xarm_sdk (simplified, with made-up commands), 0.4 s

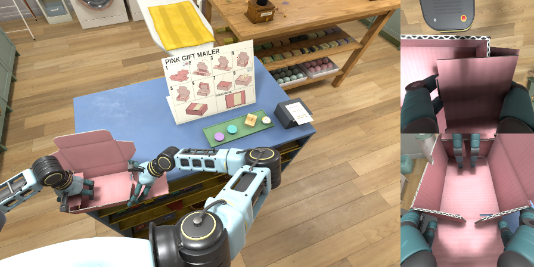R 383 -59 827, 5 71 -70, 100 -7 1, 112, tips 18 -81 122, 19 90 116, -19 66 129, -19 -66 130. L 396 132 818, 1 1 -100, 6 100 1, 56, tips 18 37 130, 19 -35 130, -19 -31 130, -19 36 130. Base. Camera 26 -212 1627, 53 -17 -83, -27 -96 2
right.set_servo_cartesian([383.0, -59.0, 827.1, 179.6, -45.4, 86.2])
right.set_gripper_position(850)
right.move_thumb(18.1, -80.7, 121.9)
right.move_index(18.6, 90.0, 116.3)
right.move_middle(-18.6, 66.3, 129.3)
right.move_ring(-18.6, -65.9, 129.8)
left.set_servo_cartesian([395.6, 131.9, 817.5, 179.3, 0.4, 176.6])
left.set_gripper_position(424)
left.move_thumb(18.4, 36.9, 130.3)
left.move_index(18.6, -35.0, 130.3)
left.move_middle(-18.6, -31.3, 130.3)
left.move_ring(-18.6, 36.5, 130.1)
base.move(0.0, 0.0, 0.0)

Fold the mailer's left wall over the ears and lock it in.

right.set_servo_cartesian([381.2, -108.5, 855.5, 179.8, -45.2, 86.0])
right.move_thumb(18.1, -91.8, 114.8)
right.move_index(18.6, 94.0, 113.3)
right.move_middle(-18.6, 87.8, 117.4)
right.move_ring(-18.6, -87.4, 117.7)
left.set_servo_cartesian([394.8, 131.1, 808.6, 179.7, 0.2, 176.6])
left.set_gripper_position(375)
left.move_thumb(18.4, 35.2, 131.4)
left.move_index(18.6, -31.6, 131.0)
left.move_middle(-18.6, -31.4, 131.0)
left.move_ring(-18.6, 34.0, 131.1)
base.move(0.0, -0.1, 0.0)
